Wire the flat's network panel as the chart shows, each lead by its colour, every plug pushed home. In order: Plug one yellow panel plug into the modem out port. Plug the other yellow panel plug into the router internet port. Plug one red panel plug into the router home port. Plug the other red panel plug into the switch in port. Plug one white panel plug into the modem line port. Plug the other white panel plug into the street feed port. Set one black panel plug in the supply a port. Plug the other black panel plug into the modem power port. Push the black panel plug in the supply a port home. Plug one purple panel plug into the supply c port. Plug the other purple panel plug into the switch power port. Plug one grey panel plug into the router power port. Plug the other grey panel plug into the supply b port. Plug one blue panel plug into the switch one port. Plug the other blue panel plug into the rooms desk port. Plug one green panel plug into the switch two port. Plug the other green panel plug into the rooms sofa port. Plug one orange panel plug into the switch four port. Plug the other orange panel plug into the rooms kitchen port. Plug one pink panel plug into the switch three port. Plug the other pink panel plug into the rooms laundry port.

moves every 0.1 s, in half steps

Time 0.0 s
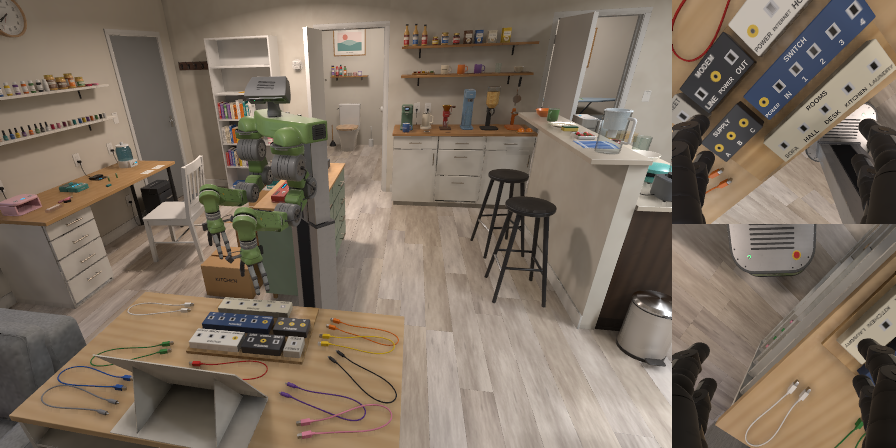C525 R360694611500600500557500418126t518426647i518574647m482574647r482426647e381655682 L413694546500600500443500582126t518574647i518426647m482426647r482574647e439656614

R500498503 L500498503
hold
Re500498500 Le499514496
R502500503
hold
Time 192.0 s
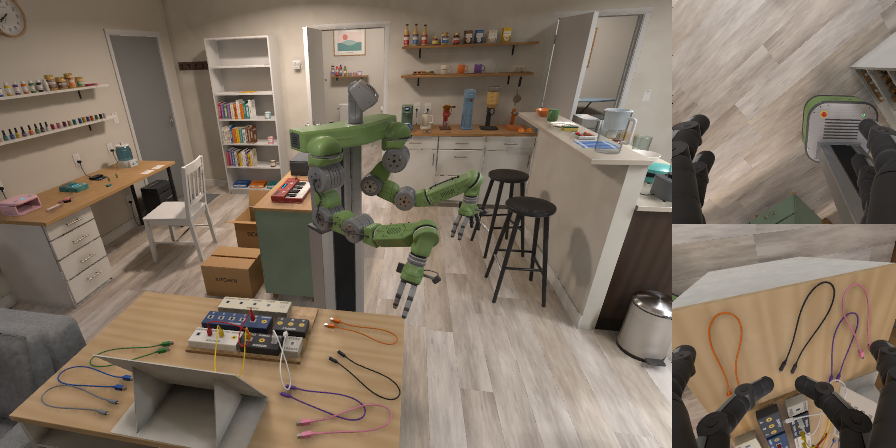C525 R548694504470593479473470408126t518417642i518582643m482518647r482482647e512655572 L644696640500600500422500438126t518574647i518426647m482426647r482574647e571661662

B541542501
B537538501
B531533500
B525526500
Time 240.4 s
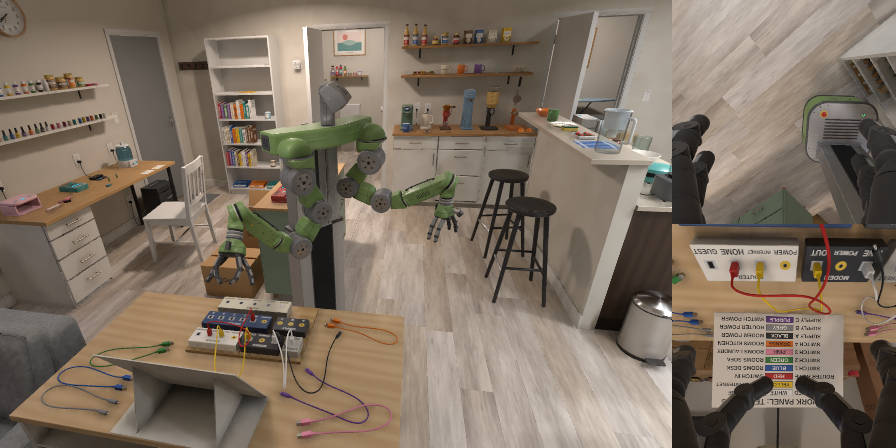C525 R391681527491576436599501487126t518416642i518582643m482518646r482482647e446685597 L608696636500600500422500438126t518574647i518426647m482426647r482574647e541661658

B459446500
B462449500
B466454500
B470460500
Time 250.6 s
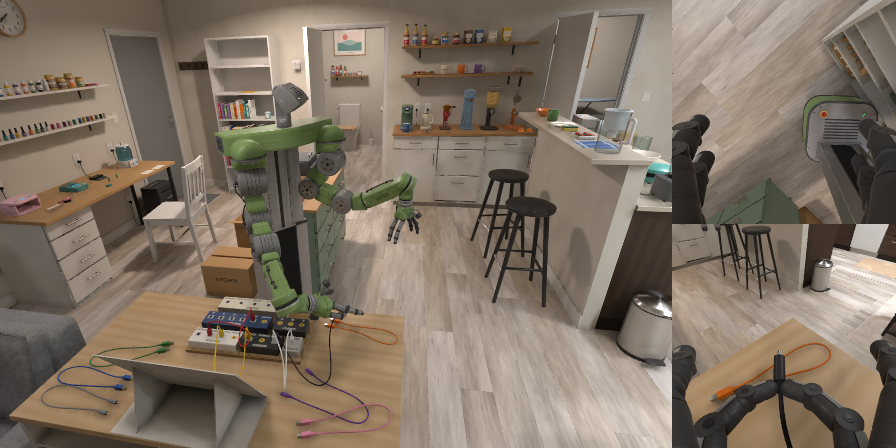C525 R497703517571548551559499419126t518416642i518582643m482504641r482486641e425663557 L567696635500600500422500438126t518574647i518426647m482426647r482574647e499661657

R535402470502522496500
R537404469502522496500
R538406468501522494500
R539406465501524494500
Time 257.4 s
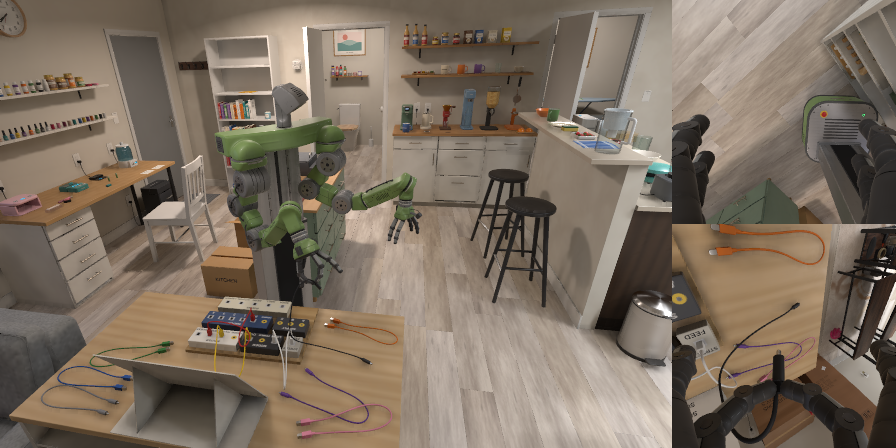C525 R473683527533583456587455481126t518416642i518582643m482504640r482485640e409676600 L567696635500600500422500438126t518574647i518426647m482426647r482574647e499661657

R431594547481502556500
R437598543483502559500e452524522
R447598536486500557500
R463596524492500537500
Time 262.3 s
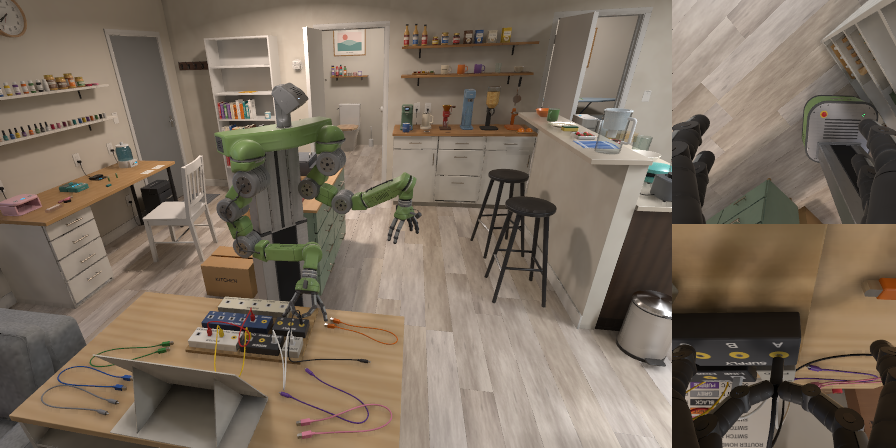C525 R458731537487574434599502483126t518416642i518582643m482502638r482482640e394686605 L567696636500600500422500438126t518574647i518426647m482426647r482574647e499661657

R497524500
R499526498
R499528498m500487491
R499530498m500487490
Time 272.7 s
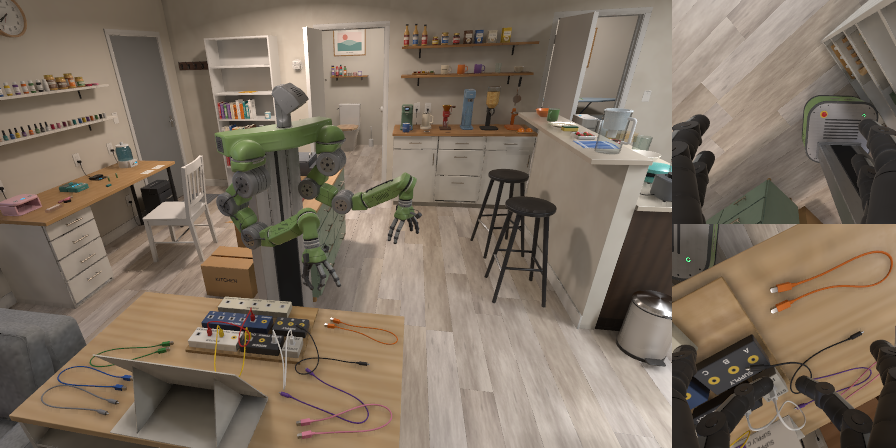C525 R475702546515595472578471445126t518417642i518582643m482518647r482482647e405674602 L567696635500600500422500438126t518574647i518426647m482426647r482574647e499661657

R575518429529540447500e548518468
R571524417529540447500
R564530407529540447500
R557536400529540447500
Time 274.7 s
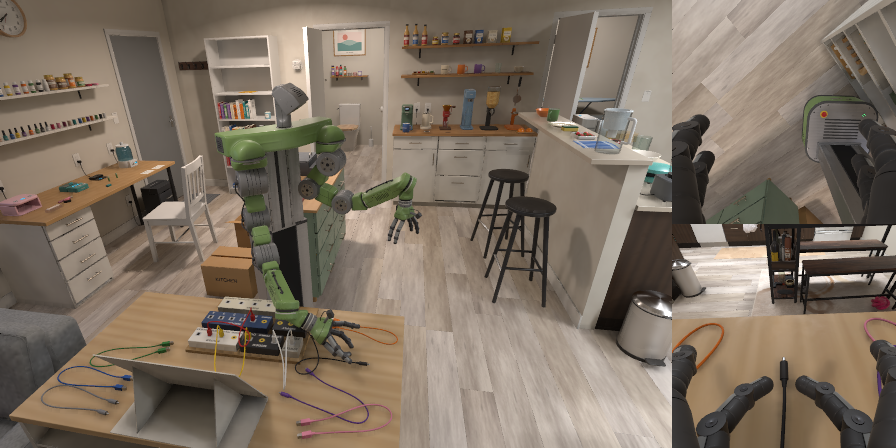C525 R502729494585550482479500402126t518417642i518582643m482518647r482482647e419685576 L567696635500600500422500438126t518574647i518426647m482426647r482574647e499661657

R516522498500498500500
R528534497
R530544498500498500500
R522544499500498500500
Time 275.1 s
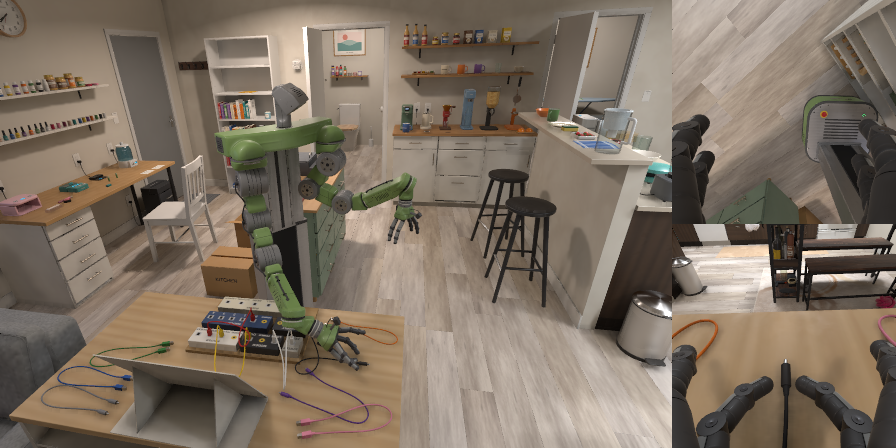C525 R508736494585550484481500402126t518417642i518582643m482518647r482482647e422685572 L567696635500600500422500438126t518574647i518426647m482426647r482574647e499661657

R507538500
R498528501
R497520502
hold
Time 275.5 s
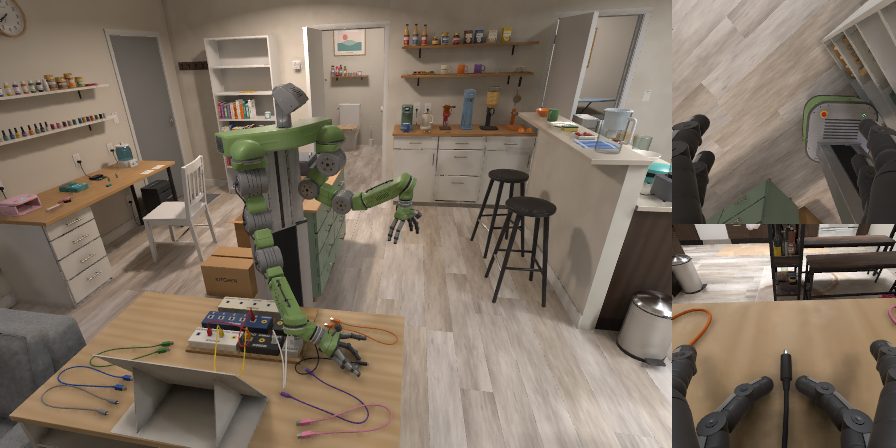C525 R508742493585550484481500402126t518417642i518582643m482518646r482482647e423686570 L567696635500600500422500438126t518574647i518426647m482426647r482574647e499661657

R498504501
Rr500501500
hold
Rm500492500r500509500
Rm500482497r500519496
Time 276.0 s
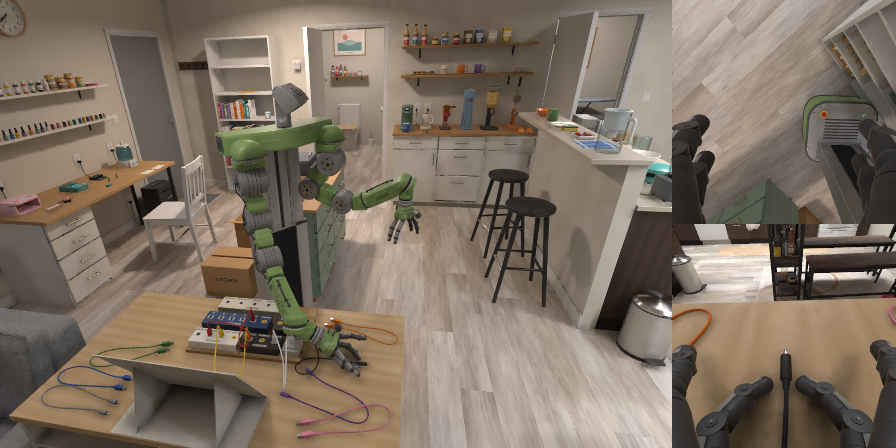C525 R508742493585550484481500402126t518417642i518582643m482517647r482482647e423686570 L567696635500600500422500438126t518574647i518426647m482426647r482574647e499661657

Rr500518496
Rm500488497
Rm500491497r499509497
Rr499509497
Rr499509497
Rr499509497
Rr499509497
Rr499509497
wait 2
Rm500488492r500515491
hold
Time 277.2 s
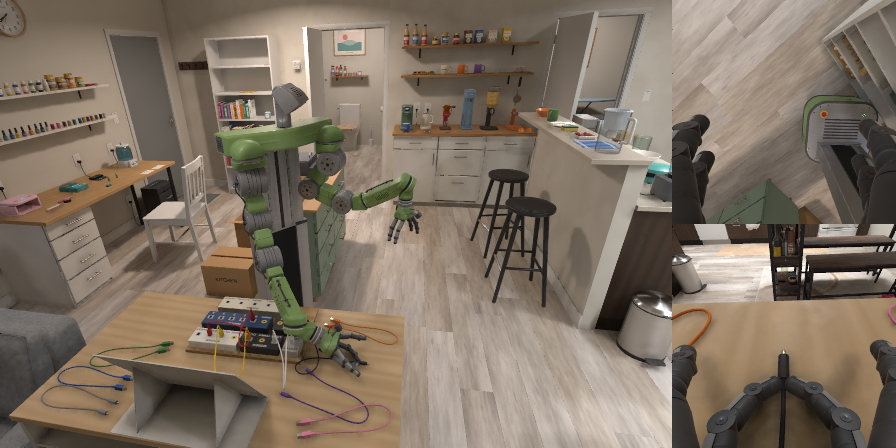C525 R508742493585550484481500402126t518416642i518582643m482508646r482491646e423686569 L567696635500600500422500438126t518574647i518426647m482426647r482574647e499661657

hold
Rr500513493
hold
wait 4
R498478501
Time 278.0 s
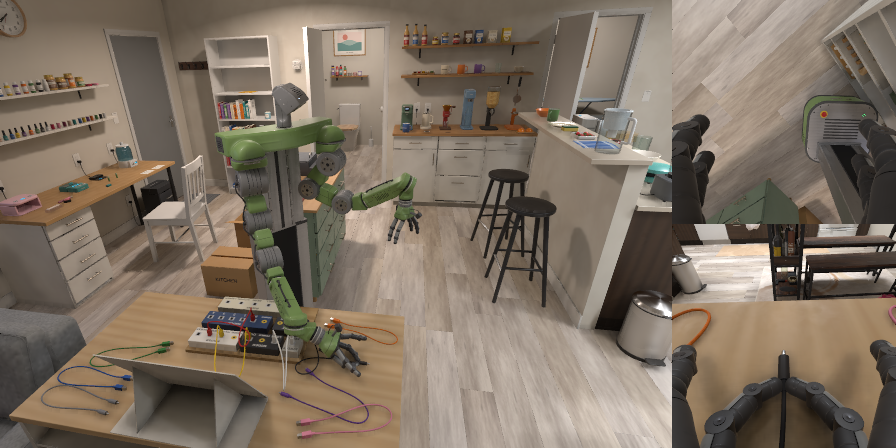C525 R508742493585550484481500402126t518416642i518582643m482508645r482491645e423686569 L567696635500600500422500438126t518574647i518426647m482426647r482574647e499661657

R498452501
R504418499500500497500
R510402503498500494500
R514392502497500492500
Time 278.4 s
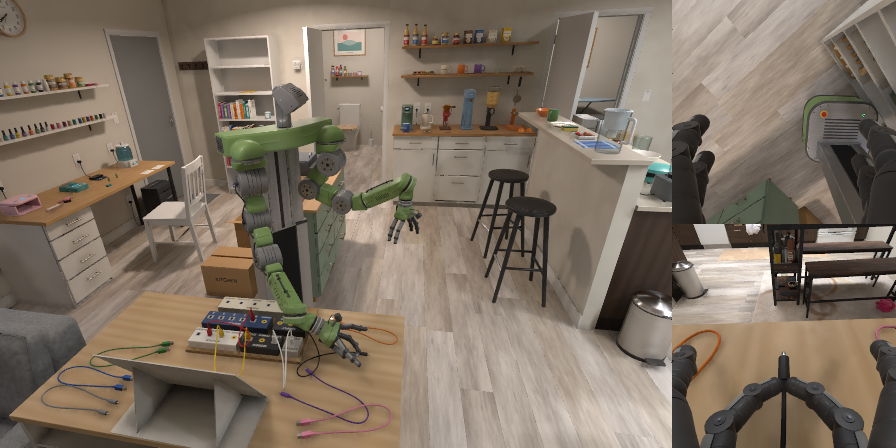C525 R509728493586548483481500402126t518417642i518582643m482508645r482491645e422684572 L567696635500600500422500438126t518574647i518426647m482426647r482574647e499661657

R517392503499500491500
R520392500499498491500
R522396499499498491500
R523396498499500491500
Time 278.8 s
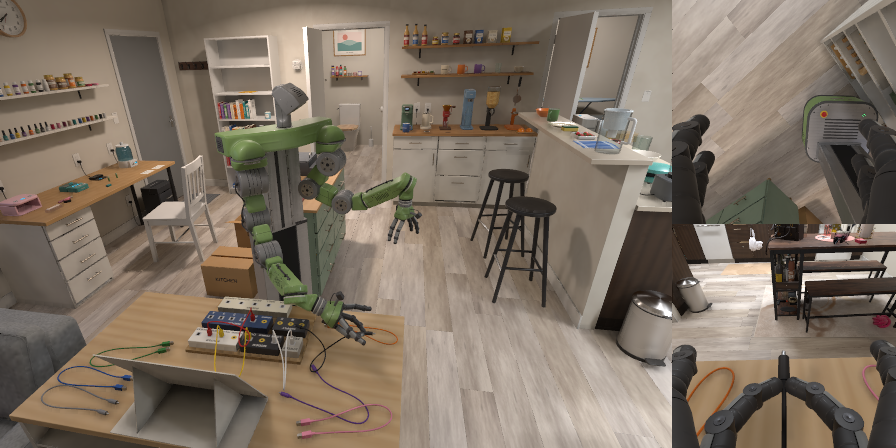C525 R513706493589543483481500402126t518417642i518582643m482508645r482491645e423681573 L567696635500600500422500438126t518574647i518426647m482426647r482574647e499661657

R524396500499500491500
R528394502497500490500
R531396502497500490500
R532398499497500490500
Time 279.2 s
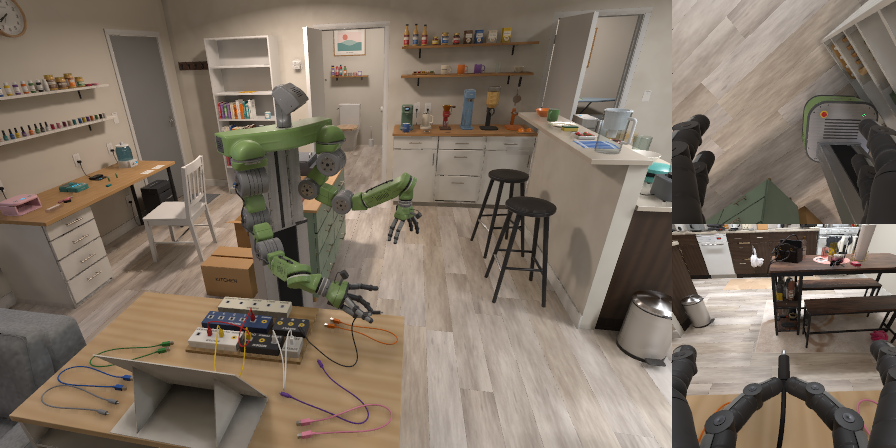C525 R519685493591537482481500402126t518417642i518582643m482508645r482491645e425676571 L567696635500600500422500438126t518574647i518426647m482426647r482574647e499661657

R533398498499498491500
R534398500499498491500
R534398500497500490500
R536400502497500490500
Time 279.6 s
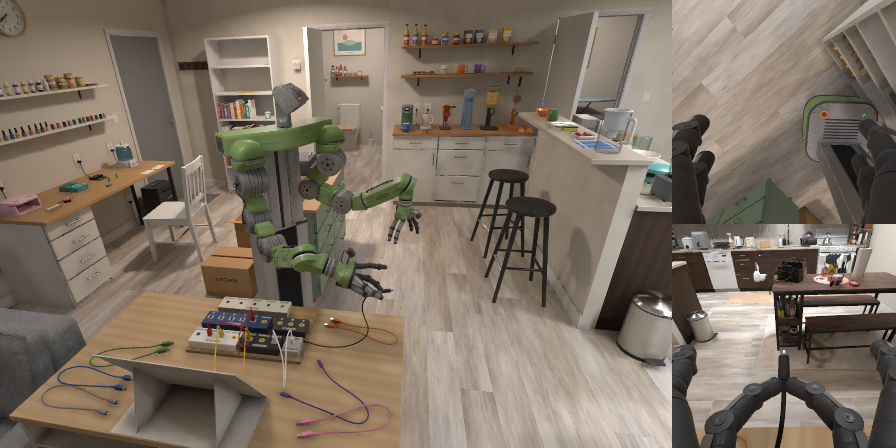C525 R527664493593531482481500402126t518417642i518582643m482508645r482491645e430670566 L567696635500600500422500438126t518574647i518426647m482426647r482574647e499661657

R537400500497500490500
R537398500499500488500
R536400502499500488500
R530404501497500490500
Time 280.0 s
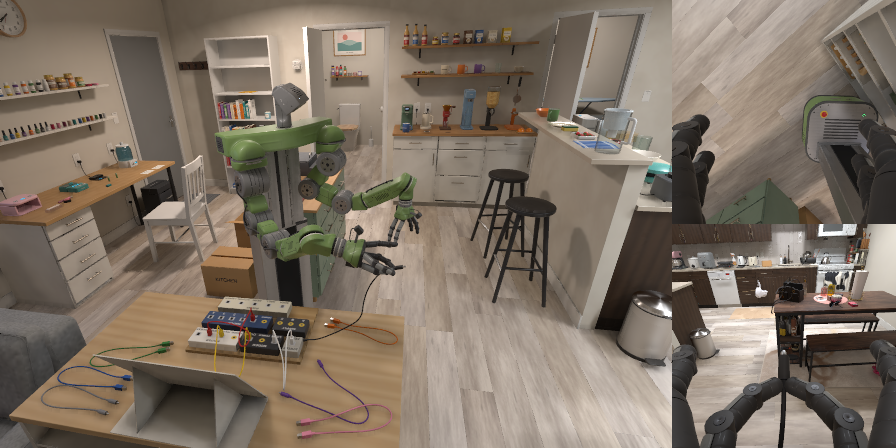C525 R535643493596524482481501402126t518417642i518582643m482508645r482491645e436663561 L567696635500600500422500438126t518574647i518426647m482426647r482574647e499661657

R524410500497500490500
R520416500497500490500
R516422501497502490500
R511428502499502491500
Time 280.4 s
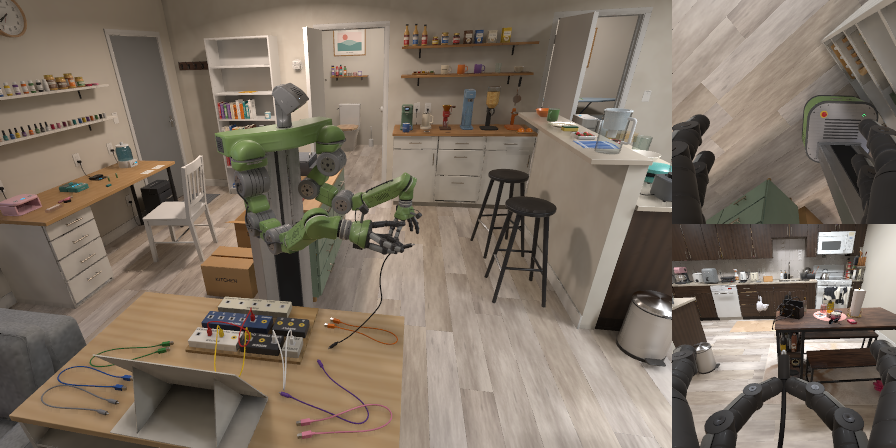C525 R540626492597517481481500402126t518417642i518582643m482508645r482491645e440656557 L567696635500600500422500438126t518574647i518426647m482426647r482574647e499661657

R507436503498500494500
R504444502
R501452502499500498500
R498458501
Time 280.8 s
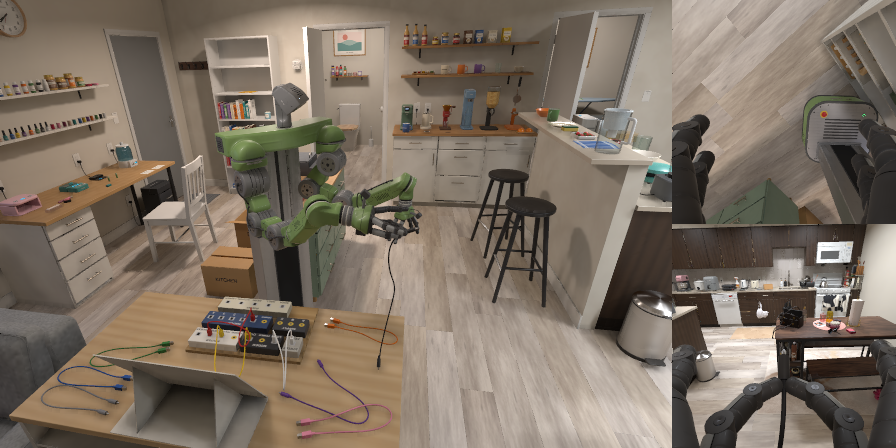C525 R541614493597514481481500402126t518417642i518582643m482508645r482491645e443650555 L567696635500600500422500438126t518574647i518426647m482426647r482574647e499661657

R498464501
R498474501
R497480502
R497490502
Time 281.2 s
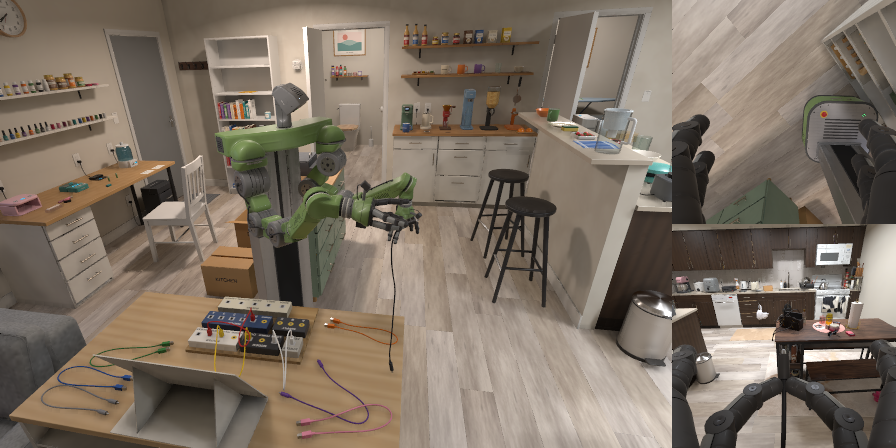C525 R542609493597514481481500402126t518417642i518582643m482508645r482491645e444647554 L567696635500600500422500438126t518574647i518426647m482426647r482574647e499661657

R497494502
hold
hold
hold
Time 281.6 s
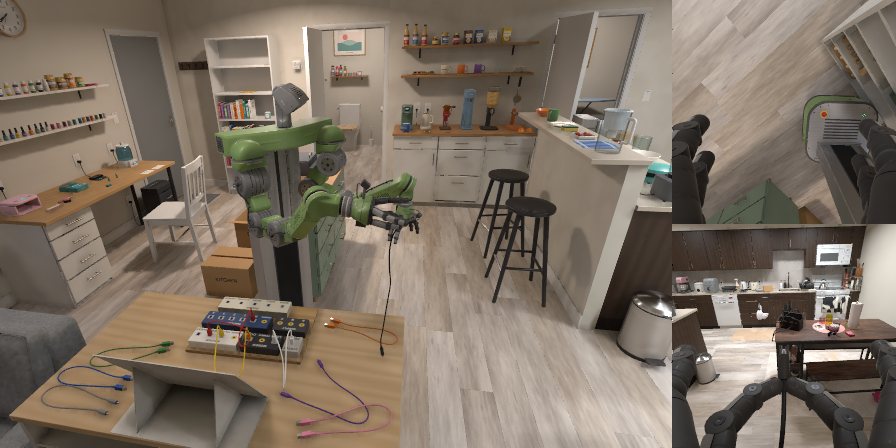C525 R542608493597514481481500402126t518417642i518582643m482508645r482491645e444647553 L567696635500600500422500438126t518574647i518426647m482426647r482574647e499661657

hold
hold
hold
hold
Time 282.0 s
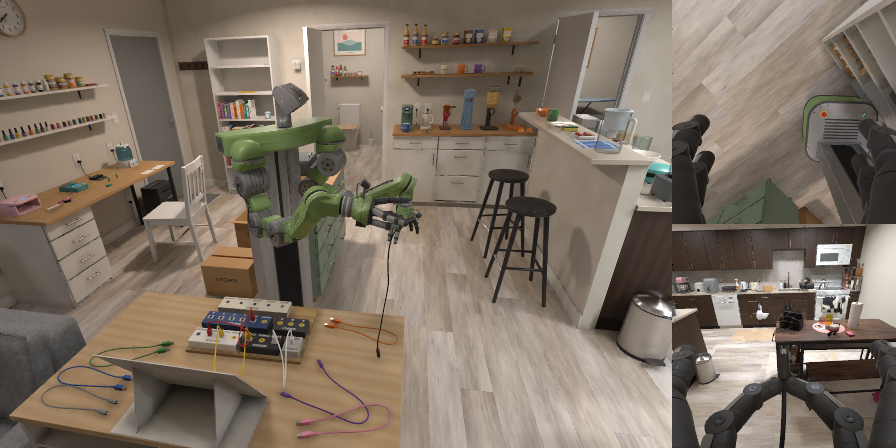C525 R542608493597514481481500402126t518417642i518582643m482508645r482491645e444647553 L567696635500600500422500438126t518574647i518426647m482426647r482574647e499661657

hold
hold
hold
hold
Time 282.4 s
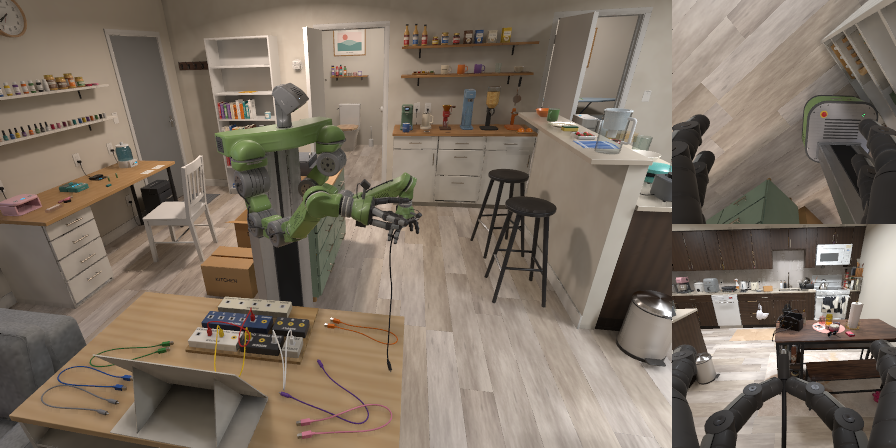C525 R542608493597514481481500402126t518417642i518582643m482508645r482491645e444647553 L567696635500600500422500438126t518574647i518426647m482426647r482574647e499661657

hold
hold
hold
hold
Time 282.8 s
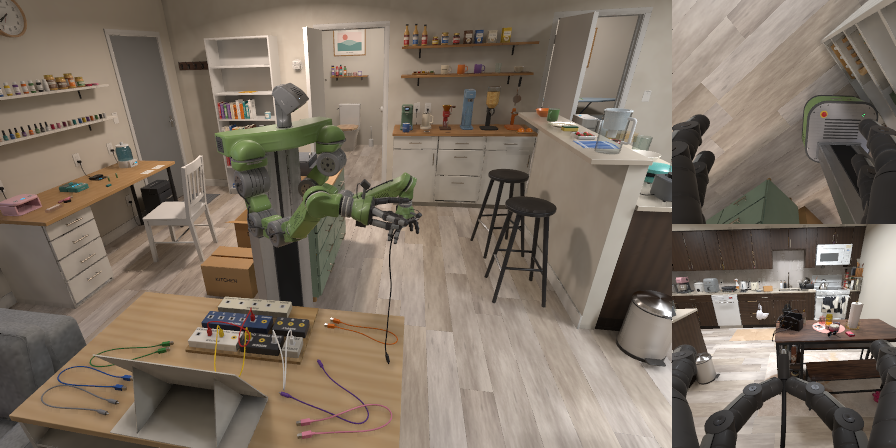C525 R542608493597514481481500402126t518417642i518582643m482508645r482491645e444647553 L567696635500600500422500438126t518574647i518426647m482426647r482574647e499661657

hold
hold
hold
hold
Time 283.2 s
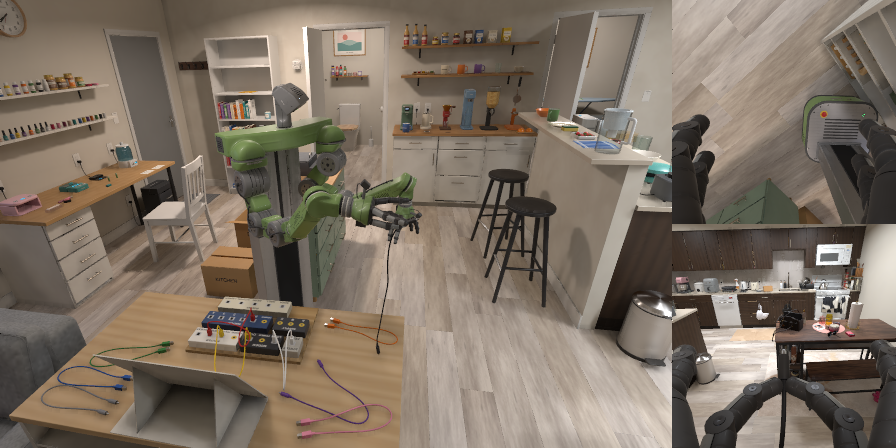C525 R542608493597514481481500402126t518417642i518582643m482508645r482491645e444647553 L567696635500600500422500438126t518574647i518426647m482426647r482574647e499661657

hold
hold
hold
hold
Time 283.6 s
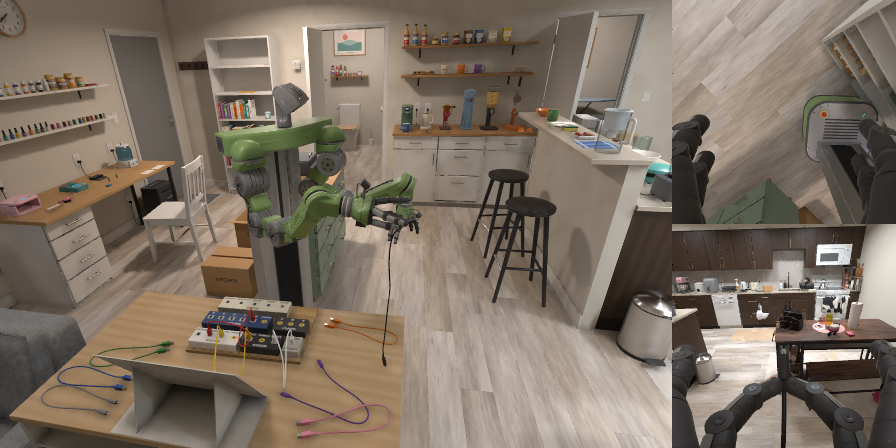C525 R542608493597514481481500402126t518417642i518582643m482508645r482491645e444647553 L567696635500600500422500438126t518574647i518426647m482426647r482574647e499661657

hold
hold
hold
R494516502
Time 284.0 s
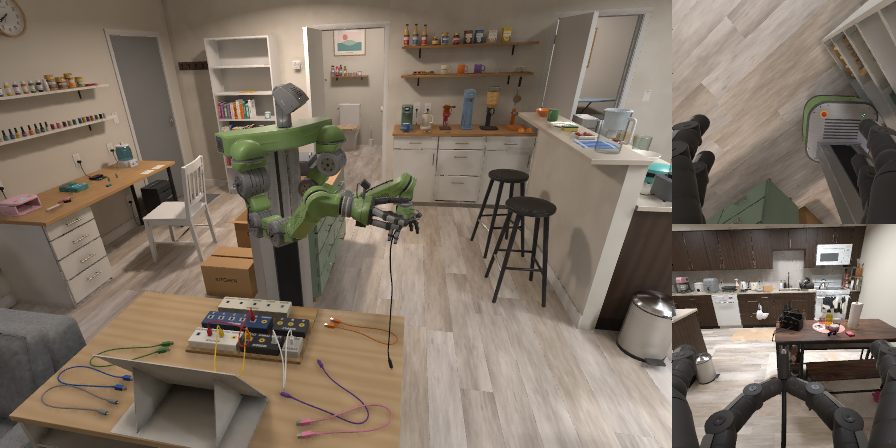C525 R542608493597514481481500402126t518417642i518582643m482508645r482491645e444647553 L567696635500600500422500438126t518574647i518426647m482426647r482574647e499661657

R492538503
R489564505e488546514
R483578510498496504500e482552516
R465592520484484519500
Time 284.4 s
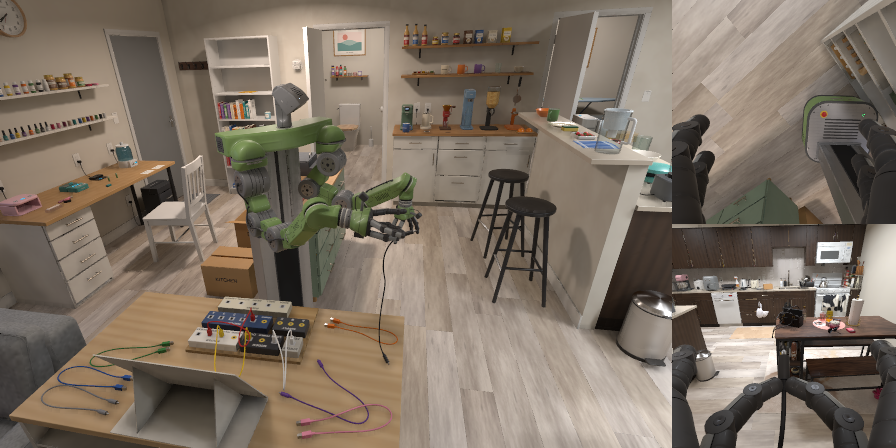C525 R540620494597515482482499402126t518417642i518582643m482508645r482491645e441655556 L567696635500600500422500438126t518574647i518426647m482426647r482574647e499661657

R448594530472474533500
R429590538463468541500
R416578548461466545500
R405568553461466545500
